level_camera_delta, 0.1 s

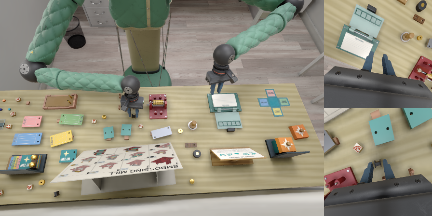R -124 898 375, -2 95 -32, -100 0 7, 28. L 300 771 458, 9 95 -29, -96 1 -26, 25. Base. Camera 1722, 3 91 42, 100 -4 0

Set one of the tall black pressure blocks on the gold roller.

R500499500500500500480 L500500500 B500500500
